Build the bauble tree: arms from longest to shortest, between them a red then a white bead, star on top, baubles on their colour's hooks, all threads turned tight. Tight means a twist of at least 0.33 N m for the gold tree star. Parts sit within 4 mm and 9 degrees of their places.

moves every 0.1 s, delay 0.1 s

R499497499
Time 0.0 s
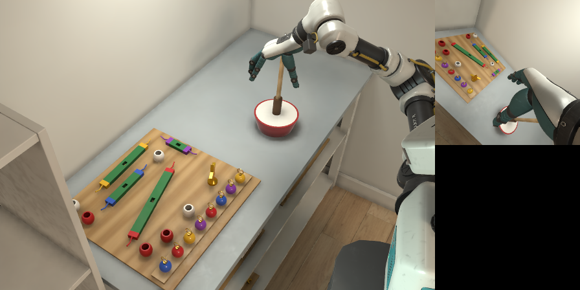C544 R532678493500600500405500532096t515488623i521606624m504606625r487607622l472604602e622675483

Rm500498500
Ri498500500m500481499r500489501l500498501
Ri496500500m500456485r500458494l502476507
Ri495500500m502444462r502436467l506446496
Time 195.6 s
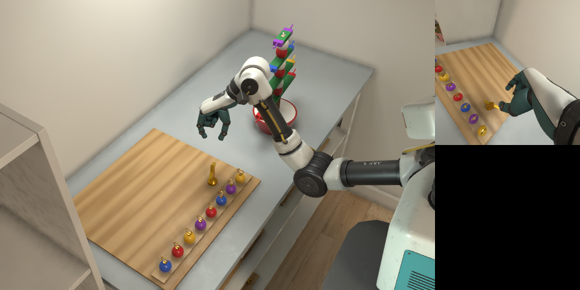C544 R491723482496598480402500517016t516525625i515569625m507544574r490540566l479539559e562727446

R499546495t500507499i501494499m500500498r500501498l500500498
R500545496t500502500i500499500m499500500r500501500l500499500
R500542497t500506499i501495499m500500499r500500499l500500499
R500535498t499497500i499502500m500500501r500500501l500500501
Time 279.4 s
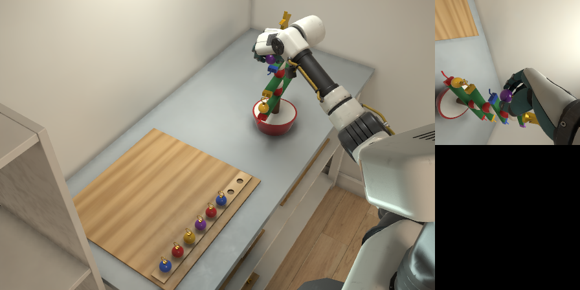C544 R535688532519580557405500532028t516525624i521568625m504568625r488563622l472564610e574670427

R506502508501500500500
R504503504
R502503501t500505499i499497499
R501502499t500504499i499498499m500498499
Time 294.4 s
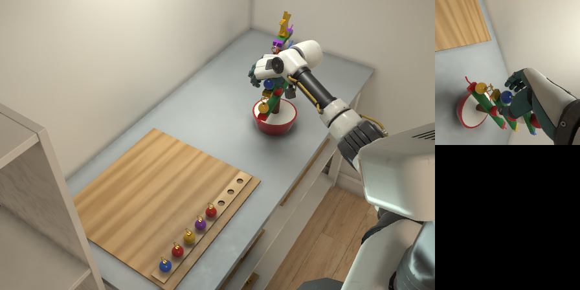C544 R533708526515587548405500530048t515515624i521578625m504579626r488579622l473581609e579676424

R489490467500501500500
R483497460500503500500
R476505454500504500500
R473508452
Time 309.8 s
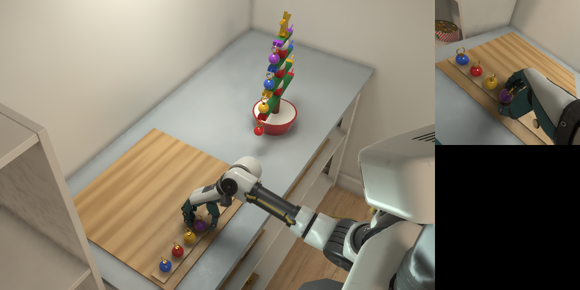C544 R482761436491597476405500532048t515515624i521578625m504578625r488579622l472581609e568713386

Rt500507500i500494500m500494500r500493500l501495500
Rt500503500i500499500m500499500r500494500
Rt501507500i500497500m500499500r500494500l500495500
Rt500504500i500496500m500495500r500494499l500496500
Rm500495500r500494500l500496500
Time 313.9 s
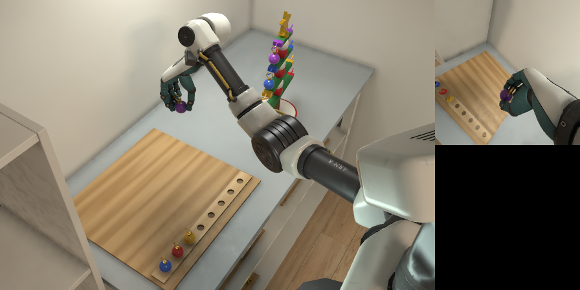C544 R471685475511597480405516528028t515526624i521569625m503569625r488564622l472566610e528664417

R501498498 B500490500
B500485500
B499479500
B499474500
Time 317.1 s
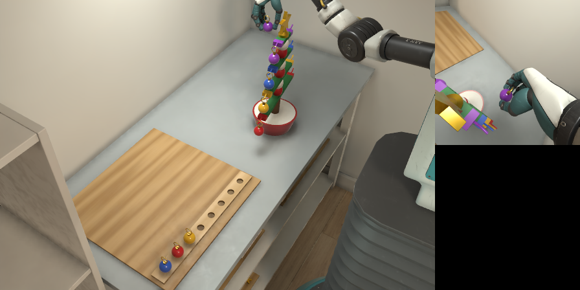C544 R536685576511597480405516527028t516526624i521569625m504569625r488564622l472566610e593664518

R508498498499499501500
R517498499497499503500
R533498500496500507500
R544497499495500510500
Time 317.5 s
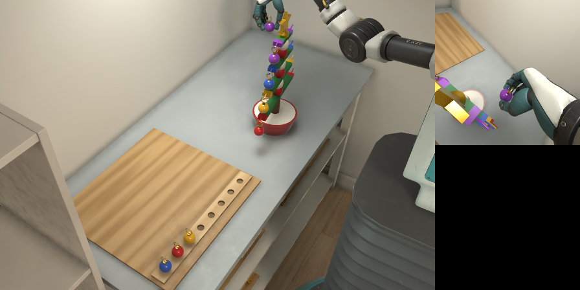C544 R540685575509597478404514526028t516526624i521569625m504569625r488564622l472566610e600668520

R547496498497500511500
R541495496498499510500
R527496493499499507500
R512499491500499504500
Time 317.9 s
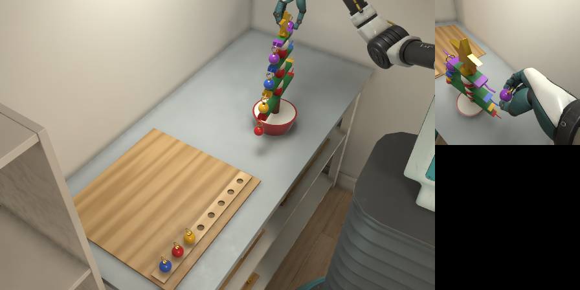C544 R557684575496597475403502525028t516526624i521569625m504569625r488564622l472566610e625675525

R500502488
R495504488
R497502491499500500500
R499500496
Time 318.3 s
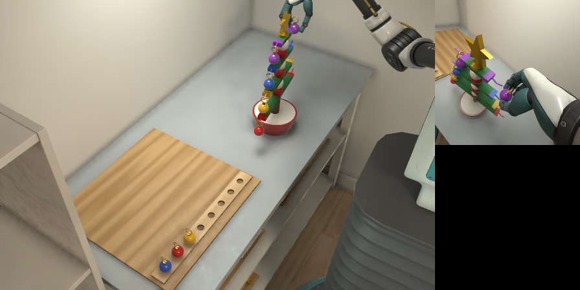C544 R557686571493597475403500524028t516526624i521569625m504569625r488564622l472566610e628677525

hold
hold
hold
hold
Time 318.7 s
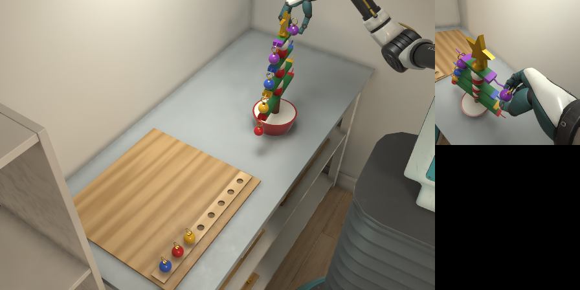C544 R557686571493596475403500524028t516526624i521569625m504569625r488564622l472566610e628677525

hold
R501498499
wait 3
R498499494501500501500
R496501490502499502500
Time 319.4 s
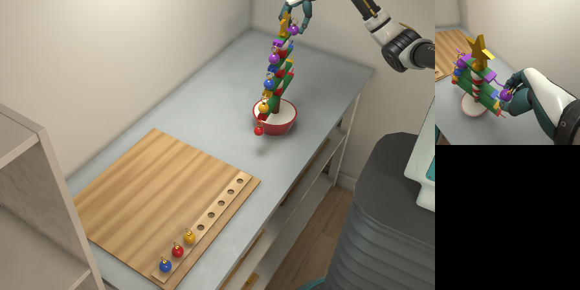C544 R557686571493596475403500524028t516526624i521569625m504569625r488564622l472566610e629677525

R494503486
R493503485
R493503485
R494503487
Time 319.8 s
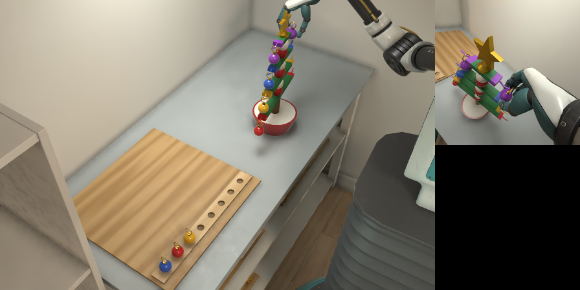C544 R554688566492597476403498524028t516526624i521569625m504569625r488564622l472566610e630681523

R496504491
R498504495
hold
hold
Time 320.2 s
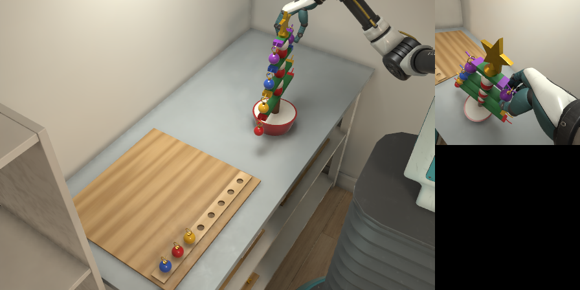C544 R553690564492597476403498524028t516526624i521569625m504569625r488564622l472566610e630682522

hold
Rt500507498i499495499m500497499
Rt500502500i500498500m500499500
Rt500499500i500501500m500501500r500501500l500501500
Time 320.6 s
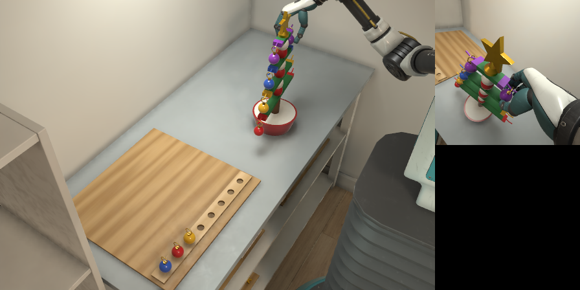C544 R553690564492597476403498524029t516525624i521569625m504569625r488564622l472566610e630682522

Rt500497500i500503500m500503500r500504500l500504500
Rt500495500i500505500m500505500r500506500l500506500
Rt500490500i500510500m500509500r500514500l500513500
Rt500492500i500507500m500507500r500511500l500512500
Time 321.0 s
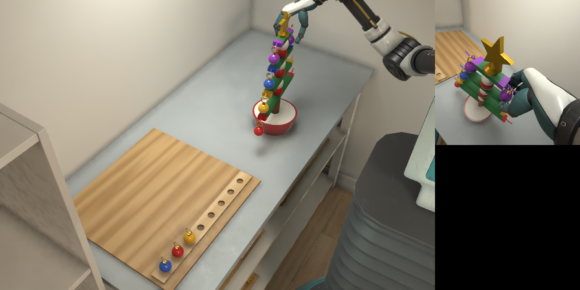C544 R553690564492597476403498524040t516520624i521575625m504574626r488571622l472573610e630682522

Ri500504500r500509500
hold
Rr500501500
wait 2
R500497499
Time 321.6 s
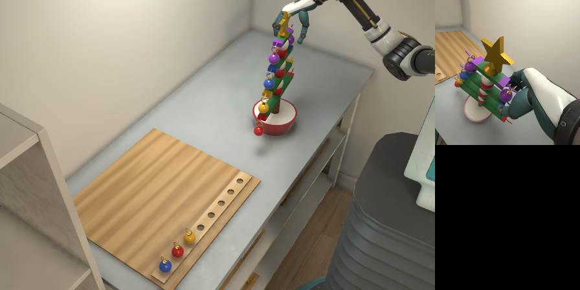C544 R553690564492597476403498524049t516515624i521579625m504579625r488579622l472582610e630682522

R502494505l500499500
R504489511
R506484518
R506481521500501500500
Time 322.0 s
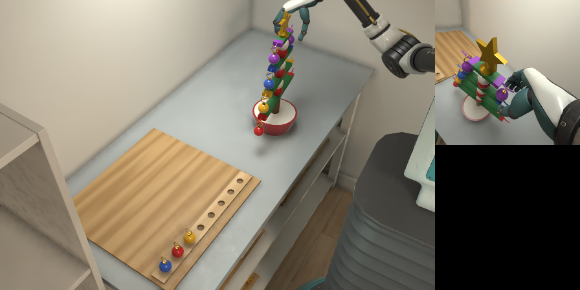C544 R554687568492597476403498524049t516515624i521579625m504579625r488579622l472581610e628679524

R504484518500504500500
R499489514500507500500
R492493514499511499500
R486494517498512498500
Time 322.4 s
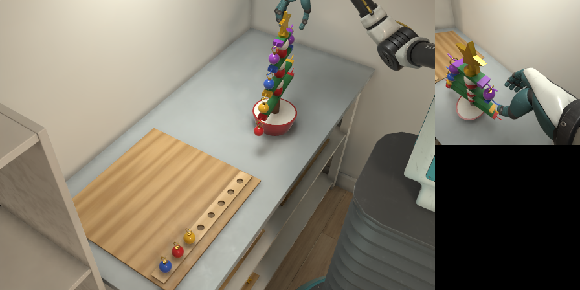C544 R554682576490597476405498532049t516515624i521579625m504579625r488579622l472581610e623675525

R484496516498510498500
R487497512499507498500
R493498506500504499500
hold
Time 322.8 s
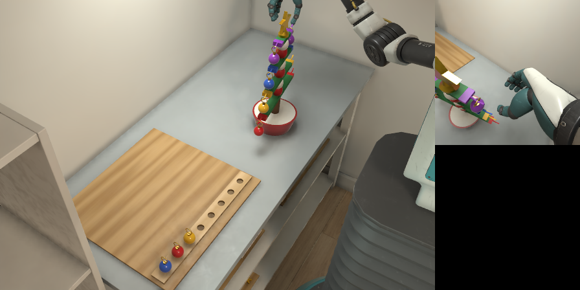C544 R548682581490596474409502542049t516515624i521579625m504579625r488579622l472581610e613671524

R501498499
hold
hold
B500499502
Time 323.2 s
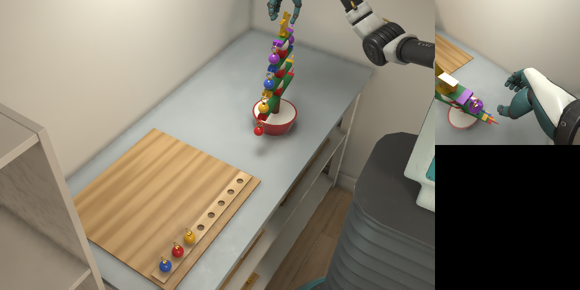C544 R548682581490596475409501542049t516515624i521579625m504579625r488579622l472581610e613671524

B499499509
B497499519
B496499529
B495498539
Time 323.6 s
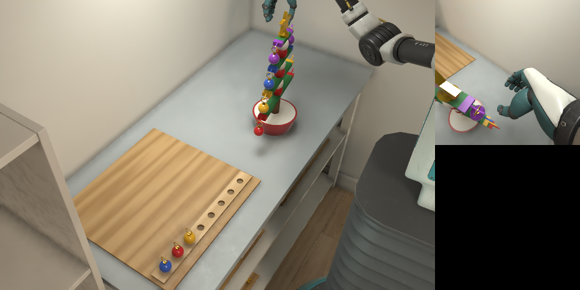C544 R541682578491596474407501538049t516515624i521579625m504579625r488579622l472581610e609671524

B494498548
B492498557
B491497564
B491496571
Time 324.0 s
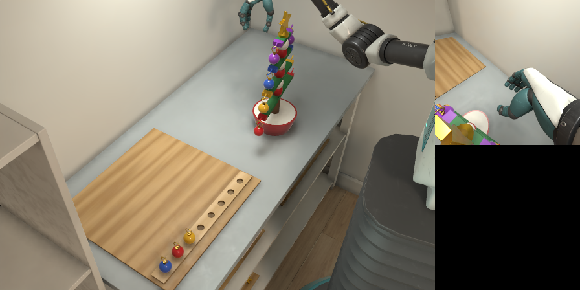C544 R519682563495596473403501523049t516515624i521579625m504579625r488579622l472581610e594671521

B490496576
B490496580
B489496583
B489496583
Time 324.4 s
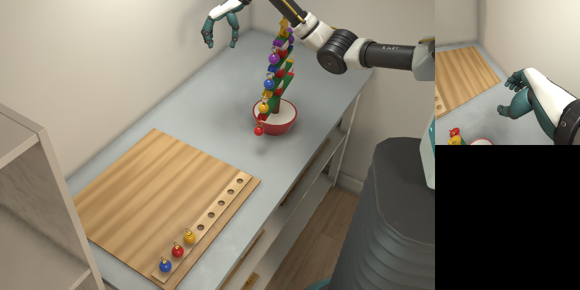C544 R491682537501596473400501500049t516515624i521579625m504579625r488579622l472581610e574671512

B489496583
B490496583
B490496579
B490496576
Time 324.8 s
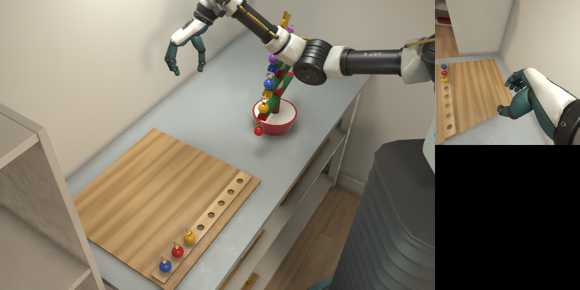C544 R470682502508596474403502476049t516515624i521579625m504579625r488579622l472581610e556671498

B491497570
B492497564
B492497557
B493498550
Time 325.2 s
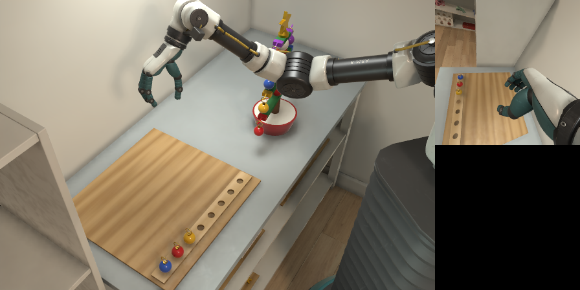C544 R459682472513596476409502458049t516515624i521579625m504579625r488579622l472581610e544671485

B495498539
B496499530
B497499520
B499500510
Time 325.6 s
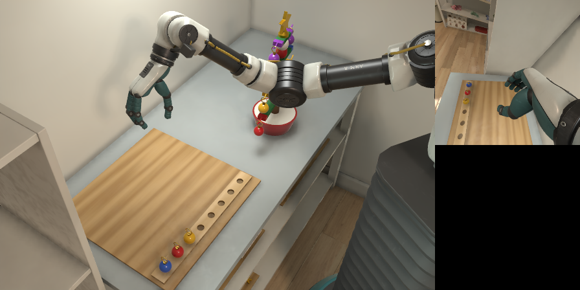C544 R456682457515596477414502450049t516515624i521579625m504579625r488579622l472581610e540671477

hold
hold
R502499499500502501500
R504501498500505501500
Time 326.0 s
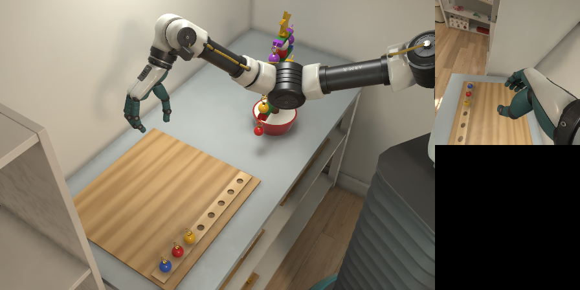C544 R455682456515596477413501450049t516515624i521579625m504579625r488579622l472581610e540672477

R508509494500509501500
R512518488500512501500
R516529481500516501500
R519535476500518500500
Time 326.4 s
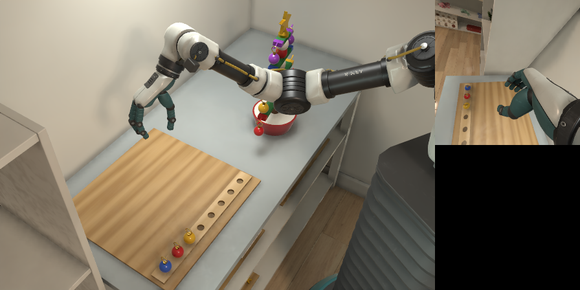C544 R459689452509596475407500464049t516515624i521579625m504579625r488579622l472581610e546682479

R521541474500518500500
R521543474500518500500
R520545475500519499500
R519546476501519499500
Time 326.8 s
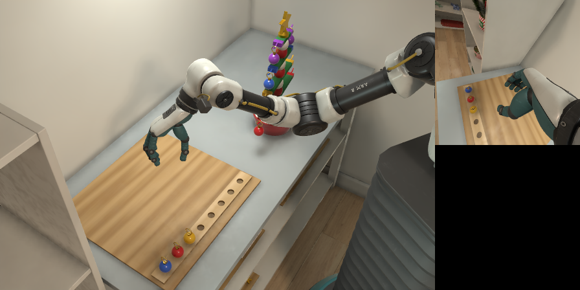C544 R466706442503596473401500489049t516515624i521579625m504579625r488579622l472581610e558698473

R518547478501519500500
R517547479501518500500
R517547480500519500500
R516547481501518500500
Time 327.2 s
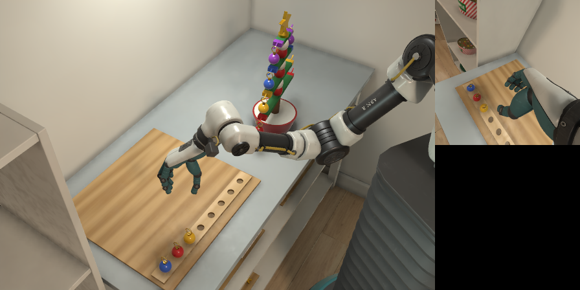C544 R473726433497596474401501516049t516515624i521579625m504579625r488579622l472581610e571710459

R513544485501515501500
R509539487501511501500
R505529492500507500500
R502518495500503500500
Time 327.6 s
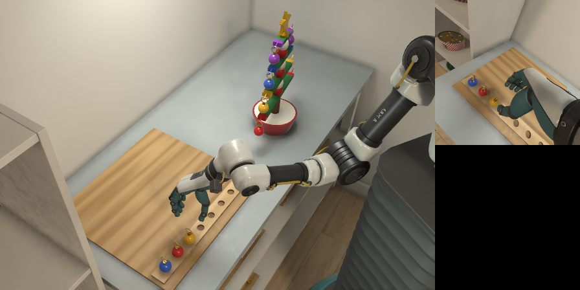C544 R476742428492597475405500532049t516515624i521579625m504579625r488579622l472581610e580715450

R501508499
R501502499
hold
hold
hold
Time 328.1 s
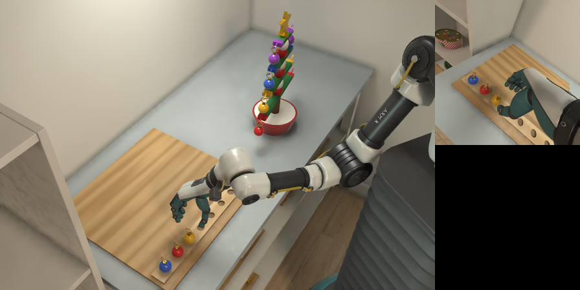C544 R476745428492597476405500532049t516515624i521579625m504579625r488579622l472581610e580715450

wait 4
R500504497i500499500
R498511495500499500500
R498520493
R498526493500499500500
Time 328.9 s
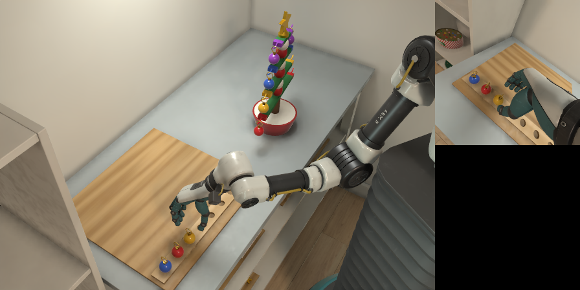C544 R475749426492597475405500531049t516515624i521578625m504579625r488579622l472581610e580715448

R499527495
R500522498
R501515500500500501500
R502511500
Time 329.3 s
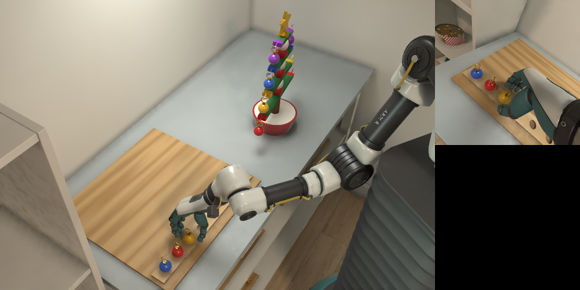C544 R475759425492597475405500531049t516515624i521578625m504579625r488579622l472581610e581715447

hold
R501501499
hold
hold
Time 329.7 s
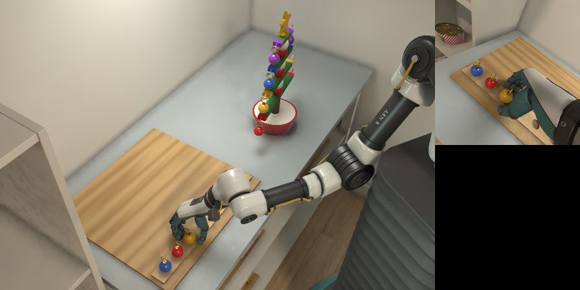C544 R475761425492597475405500531049t516515624i521578625m504579625r488579622l472581610e581715447

hold
Rt499512500i500489500m500488500r500488500l500490500
Rt500504500i500498500m500499500r500494500l500494500
Rt500503500i500496500m500496500l501498499
Rt500504500i500495500m500495500r500496499l501496500
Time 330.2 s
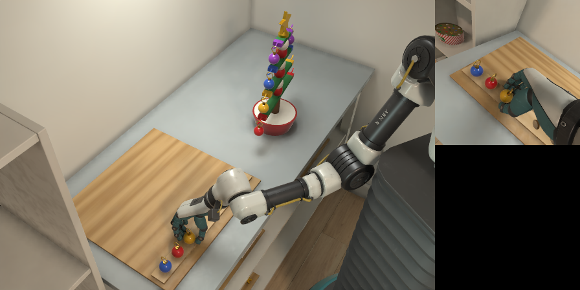C544 R475761425492597475405500531039t515520624i521573626m504574626r488572622l472575609e581715447

Rt500504500i500494500m500494500
Rt500504500i500495500m500495500l500495500
Rm500499499r500494500l500494500
Rt500506499i500497499m500498499
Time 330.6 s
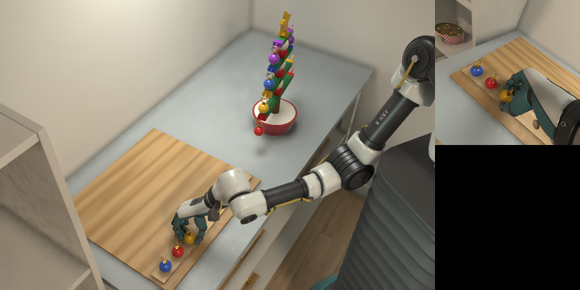C544 R475761425492597475405500531030t515523625i521568626m504569626r488567621l473569609e581715447

Rt501510498i499495499m500497499l500496500
Rt501511497i499494498
R501494500t501512497i500493498m500496499r500498500l500498500
R501487500t500510498m500495499
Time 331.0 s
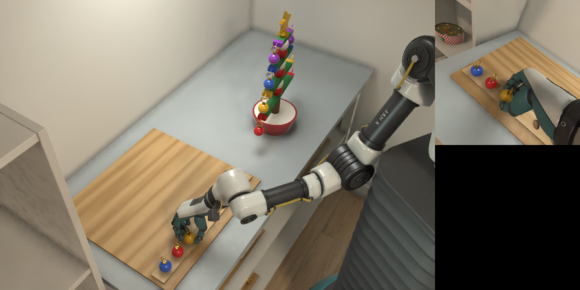C544 R475760425492597475405500531028t515525624i521568625m504569625r488563621l473565609e581715447

R501476501500499500500
R501464504500498500500t500510498
R499455510501495499500
R498450518503492498500t501510498i499494499
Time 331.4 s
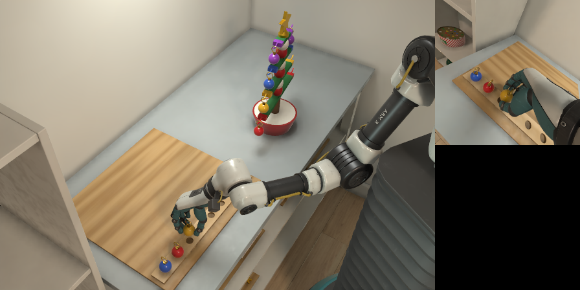C544 R475749427493597476404500528027t515525624i522567625m504568626r488561621l473564609e579714450

R497447524504489497500t501509498m500496499
R497447526504487497500i499495499
R497447526504487497500t500508498m501497499
R497446524504487497500t500507499
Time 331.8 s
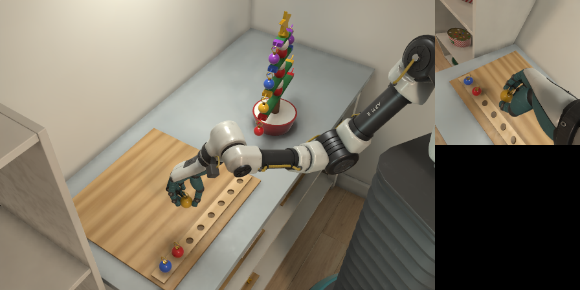C544 R473728437500598480401503512028t515525624i521567625m504568626r488561621l473564609e570710461

R497446523503487497500i500496499
R496444521503487497500t500507499
R496445519503488497500
R496443516503488497500t500506498m500498499
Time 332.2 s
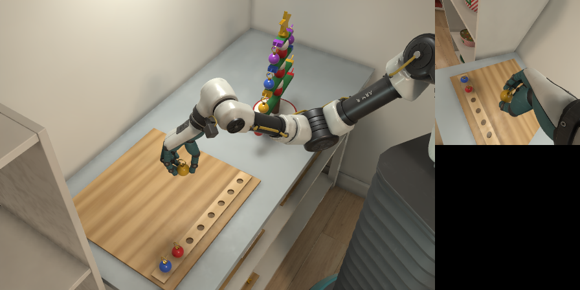C544 R472707446507599486400507495028t515524624i521567625m504568626r488561621l473564609e559700471

R496445511502489497500i500497499
R496448506501490497500t500506499
R497458501500493497500t500508499i500496499m500497499
R498469498500495498500t500511498i500494499m500496499
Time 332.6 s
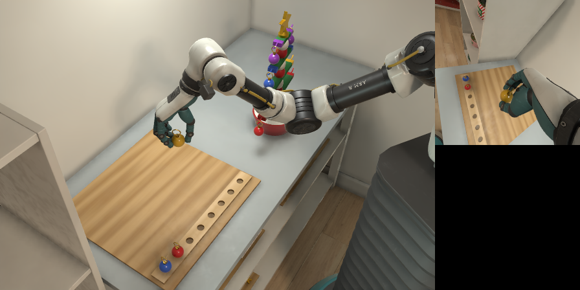C544 R470688450513598489402511482028t515524624i521567625m504568625r488561621l473564609e548688472

R500482497t501512498
hold
Rt501510498i499494499
Rt500508498i499495499m500496499
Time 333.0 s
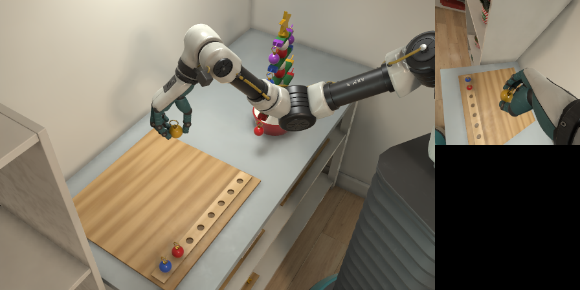C544 R470683449514598489403512480027t515525624i522567626m504568625r488561621l473564609e546685471

R501498499t500506499m500497499
Rt500504499i500496499
Ri500497499 B498498497
B494493490
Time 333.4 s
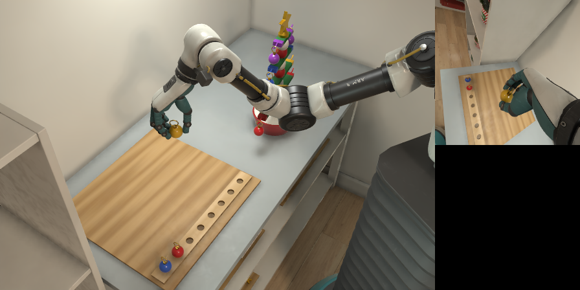C544 R469683449514598489403512480028t515524624i521567625m504568625r488561621l473564609e546685471

B489488481
Rt501508498i500496499 B484484472
Rt501509498 B480480465
Ri499495499m500497499 B476476459
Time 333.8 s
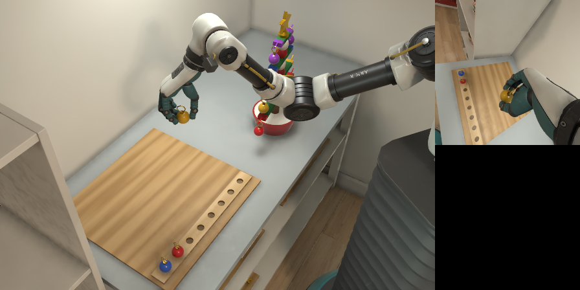C544 R475684470514598488402512487028t515525624i522567625m504568625r488561621l473564609e553685487

Rt501509498m500496499 B473473454
Rt501510498i499494499 B471471450
B469469445
B467468443
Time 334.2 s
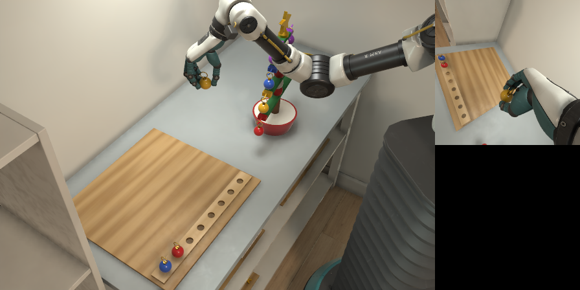C544 R491684508512598486401512502028t515525624i521567626m504568625r488561621l473564609e571685513

Rt500509498 B467468443
Rt500508499i500495499 B466468442
B467468444
Rt500507499m500497499 B469469446
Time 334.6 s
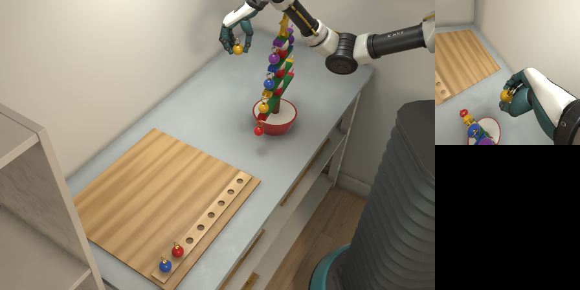C544 R517683548509598484402512518028t515524624i521567626m504568625r488561621l473564609e595685539

Rt500507499i500496499 B471471449
Rt500505499i500497499m501498500 B473474454
B477477460
Rt500504499i500498499 B481481467
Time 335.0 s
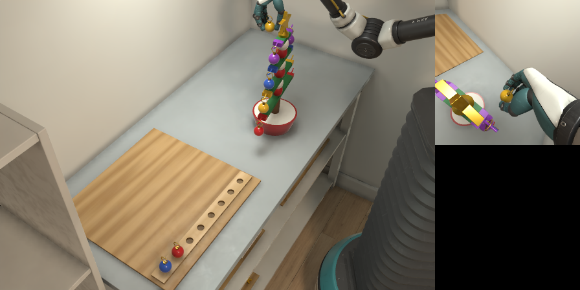C544 R542683578507598483406512531028t515524625i521567625m504568626r488561621l473564609e618685557

Rm500498499 B485485473
B490489481
Rt500506499i500497500 B495494490
Rt501510498i499495499m500497499
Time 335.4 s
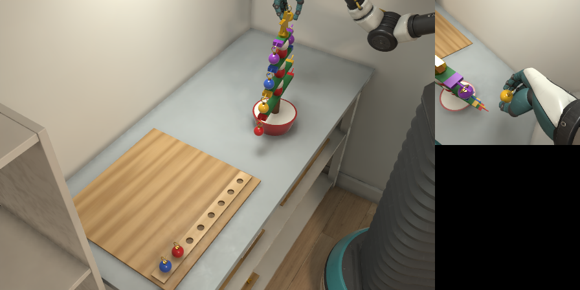C544 R555683589505598483408512537029t515524624i521567625m504568625r488561621l473564609e629685565

hold
Rm500496499l500499500
Ri500495499
Rt500508498
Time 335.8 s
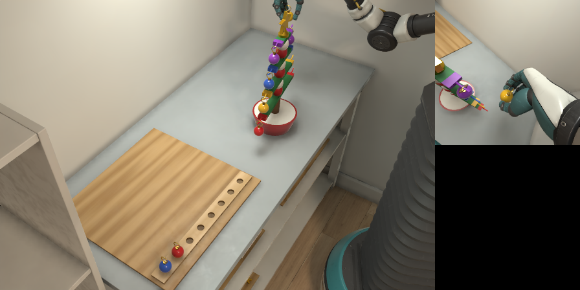C544 R553683588506598483408512537028t515525624i521567625m504568625r488561621l473563609e629685565

hold
Rt500507499m500497499
Ri500496499
hold
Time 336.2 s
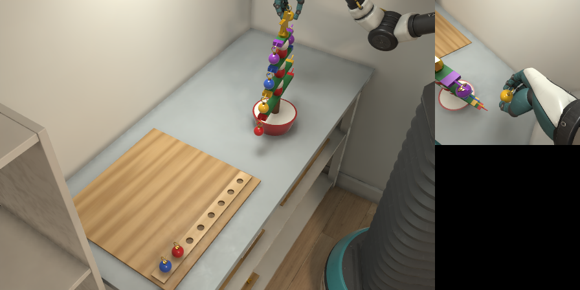C544 R554683589506598483408512537028t515524624i521567625m504568625r488561621l473563609e629685565

hold
Rt500506499
R502501499500499501500i499497499
R504507499500498502500t500505499
